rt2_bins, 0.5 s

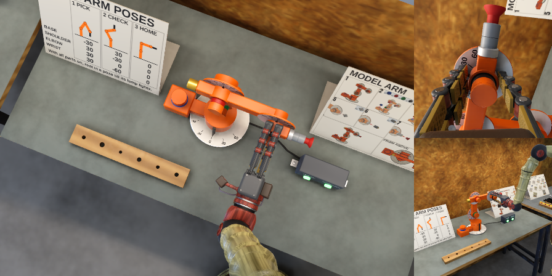R 647 320 315, 100 0 -1, -1 -22 -98, 47. Base. Camera 398 403 1417, 16 6 -99, 37 -93 0

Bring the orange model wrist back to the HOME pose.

0 100 129 127 128 128 129 120 128 128 128
